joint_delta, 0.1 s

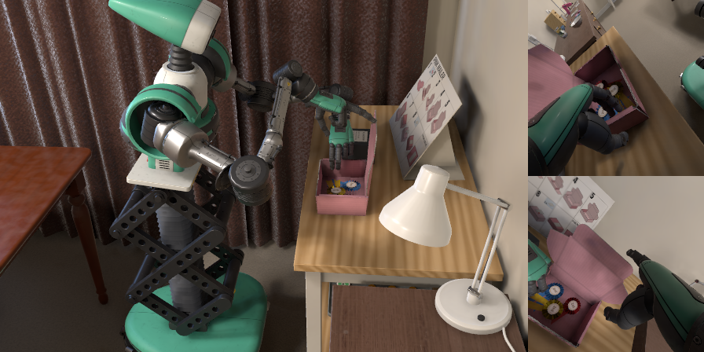R joints 79 34 -56 123 45 -101 61, 483 -45 1056, 12 2 -99, 98 13 12, 96, tips 15 24 124, 27 144 97, 4 153 102, -10 40 66, -22 39 59. L joints 43 37 -33 97 79 -86 -52, 479 126 854, 0 0 -100, -3 100 0, 34, tips 15 -22 124, 24 -72 125, 6 -72 125, -10 -40 66, -21 -39 60. Torso joints 235. Base. Camera 517 -1490 1798, -14 84 -52, 99 13 -5

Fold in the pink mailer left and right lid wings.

R500498498496498502499500r500500500l501500500 L500500500500500500500497t500497500i500502500m500502500r499500500l500500500 B500500500
